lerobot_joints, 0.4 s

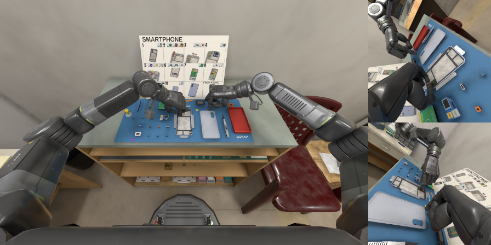R joints 65 49 -64 93 112 -51 -49, 505 -119 66, 9 33 -94, 24 91 34, 0, tips 21 45 80, 17 48 125, 6 44 75, -10 40 66, -23 39 60. L joints 66 31 -64 98 73 -65 -37, 502 33 38, 31 4 -95, -2 100 3, 4, tips 17 -33 106, 18 -61 107, 6 -44 73, -10 -40 66, -22 -39 59. Torso joints 292. Base. Head 0 50. Camera 89 -1 495, 61 0 -79, 0 -100 0
{"right_j1.pos": 65.1, "right_j2.pos": 48.7, "right_j3.pos": -64.2, "right_j4.pos": 92.8, "right_j5.pos": 111.5, "right_j6.pos": -51.1, "right_j7.pos": -48.6, "right_grip.pos": 0, "right_thumb_x.pos": 20.6, "right_thumb_y.pos": 44.7, "right_thumb_z.pos": 80.2, "right_index_x.pos": 17.1, "right_index_y.pos": 48.1, "right_index_z.pos": 124.6, "right_middle_x.pos": 5.8, "right_middle_y.pos": 43.8, "right_middle_z.pos": 74.5, "right_ring_x.pos": -10.2, "right_ring_y.pos": 40.3, "right_ring_z.pos": 65.8, "right_little_x.pos": -22.5, "right_little_y.pos": 38.8, "right_little_z.pos": 60.0, "left_j1.pos": 65.9, "left_j2.pos": 30.9, "left_j3.pos": -64.4, "left_j4.pos": 97.7, "left_j5.pos": 73.3, "left_j6.pos": -64.7, "left_j7.pos": -36.7, "left_grip.pos": 4, "left_thumb_x.pos": 17.5, "left_thumb_y.pos": -33.5, "left_thumb_z.pos": 105.7, "left_index_x.pos": 18.0, "left_index_y.pos": -61.1, "left_index_z.pos": 107.1, "left_middle_x.pos": 6.3, "left_middle_y.pos": -43.9, "left_middle_z.pos": 73.5, "left_ring_x.pos": -9.9, "left_ring_y.pos": -39.8, "left_ring_z.pos": 65.7, "left_little_x.pos": -21.5, "left_little_y.pos": -38.8, "left_little_z.pos": 58.9, "t1.pos": 291.9, "forward.pos": 0.0, "left.pos": 0.0, "turn_left.pos": 0.0, "pan.pos": -0.1, "tilt.pos": 50.1}

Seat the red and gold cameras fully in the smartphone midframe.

{"right_j1.pos": 65.1, "right_j2.pos": 48.8, "right_j3.pos": -64.2, "right_j4.pos": 92.9, "right_j5.pos": 111.6, "right_j6.pos": -51.1, "right_j7.pos": -48.5, "right_grip.pos": 0, "right_thumb_x.pos": 20.5, "right_thumb_y.pos": 44.7, "right_thumb_z.pos": 80.1, "right_index_x.pos": 17.6, "right_index_y.pos": 48.3, "right_index_z.pos": 125.1, "right_middle_x.pos": 5.8, "right_middle_y.pos": 43.1, "right_middle_z.pos": 75.0, "right_ring_x.pos": -10.2, "right_ring_y.pos": 40.4, "right_ring_z.pos": 65.7, "right_little_x.pos": -22.4, "right_little_y.pos": 38.3, "right_little_z.pos": 60.1, "left_j1.pos": 66.0, "left_j2.pos": 28.8, "left_j3.pos": -67.4, "left_j4.pos": 96.1, "left_j5.pos": 66.5, "left_j6.pos": -59.8, "left_j7.pos": -38.6, "left_grip.pos": 2, "left_thumb_x.pos": 17.5, "left_thumb_y.pos": -34.5, "left_thumb_z.pos": 106.6, "left_index_x.pos": 18.1, "left_index_y.pos": -58.5, "left_index_z.pos": 106.9, "left_middle_x.pos": 6.3, "left_middle_y.pos": -44.3, "left_middle_z.pos": 73.6, "left_ring_x.pos": -9.9, "left_ring_y.pos": -40.2, "left_ring_z.pos": 65.8, "left_little_x.pos": -20.5, "left_little_y.pos": -38.8, "left_little_z.pos": 58.9, "t1.pos": 291.3, "forward.pos": 0.0, "left.pos": -0.1, "turn_left.pos": 0.0, "pan.pos": -0.2, "tilt.pos": 50.0}
